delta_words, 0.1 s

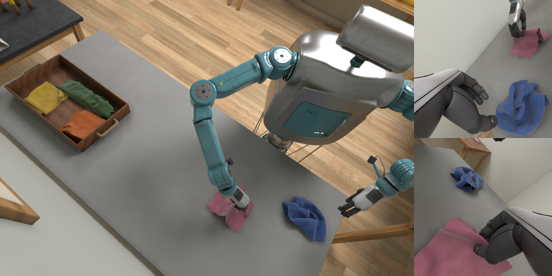R 224 909 205, 0 100 0, 82 0 -57, 1, tips 16 41 122, 20 57 124, 4 58 124. L 610 781 177, 0 100 0, 75 0 67, 34, tips 15 -23 124, 21 -71 125, 4 -71 125. Base. Camera 1792, 10 87 48, 99 -12 0

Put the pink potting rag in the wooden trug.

R left 1 up 35 near 1 tipaway 0 close 1t500509497i500493498m500497499 L right 0 open 1t500500500i500500500m500500500 B500500500
